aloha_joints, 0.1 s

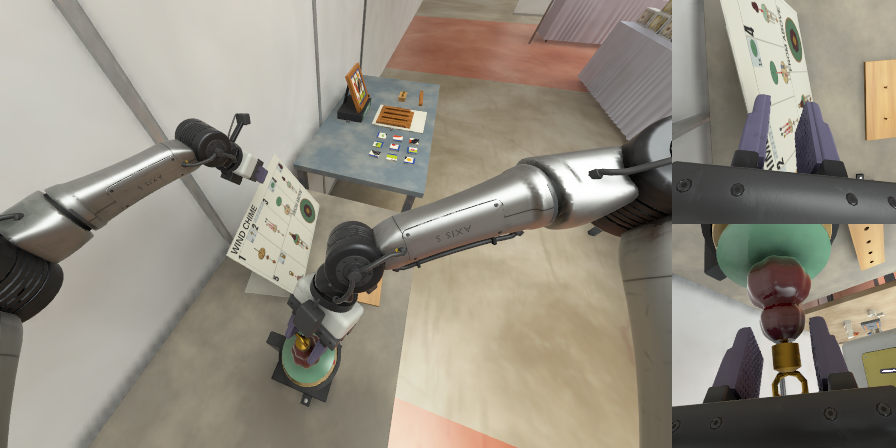R joints 113 23 -110 123 -46 44 125, 311 32 349, -39 43 -81, -74 -67 0, 42. L joints 97 30 -97 71 -88 56 9, 726 160 353, 46 -30 -84, -54 -84 0, 25. Torso joints 407. Base. Camera 234 -7 749, 61 -6 -79, -9 -100 0
[1.695, 0.530, -1.700, 1.236, -1.530, 0.971, 0.151, 0.26, 1.978, 0.396, -1.928, 2.153, -0.811, 0.770, 2.181, 0.45, 0.407, 0.000, 0.000, 0.000]

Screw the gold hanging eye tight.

[1.695, 0.530, -1.700, 1.236, -1.529, 0.971, 0.151, 0.26, 2.101, 0.311, -1.979, 2.166, -0.868, 0.777, 2.289, 0.45, 0.407, 0.000, 0.000, 0.000]
